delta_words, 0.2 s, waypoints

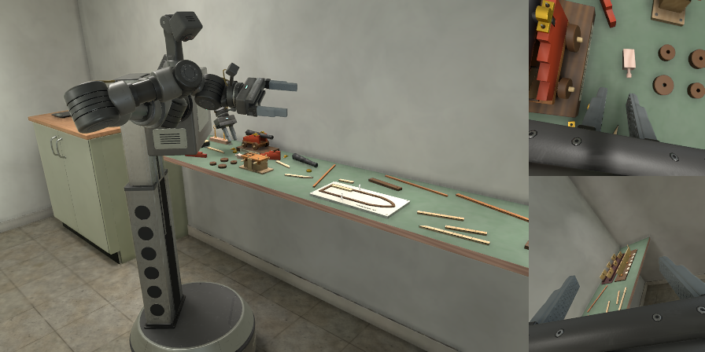R 51 184 1076, 96 8 -26, -27 37 -89, 110. L -192 563 2161, 34 87 -36, -73 0 -69, 28. Base. Camera 651, -1 34 94, 100 4 0

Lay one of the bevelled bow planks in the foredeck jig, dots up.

R right 0 L left 49 away 43 tipnear 1
